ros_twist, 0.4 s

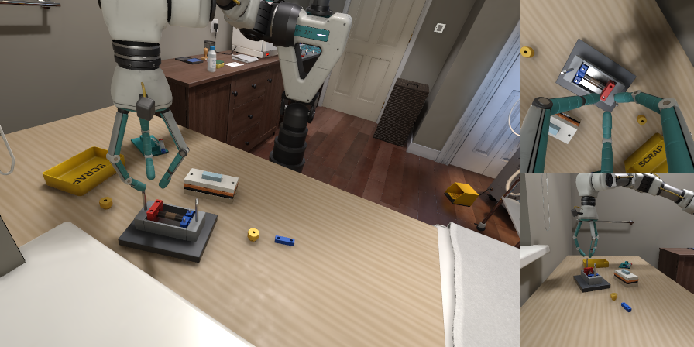R 728 -116 907, 0 0 -100, 25 -97 0, 26, tips 0 -19 199, 17 10 199, -17 10 199. Base. Camera 1042 172 1214, -80 -22 -55, -35 93 14

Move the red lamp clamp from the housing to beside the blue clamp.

twist: {linear: {x: 0.002, y: -0.001, z: -0.001}, angular: {x: 0.00, y: -0.01, z: -0.02}}
gripper: {position: 0.026}
thumb: {thumb_x: 0.000, thumb_y: 0.000, thumb_z: 0.000}
index: {index_x: 0.000, index_y: 0.000, index_z: 0.000}
middle: {middle_x: 0.000, middle_y: 0.000, middle_z: 0.000}
cmd_vel: {linear: {x: 0.000, y: 0.000}, angular: {z: 0.000}}
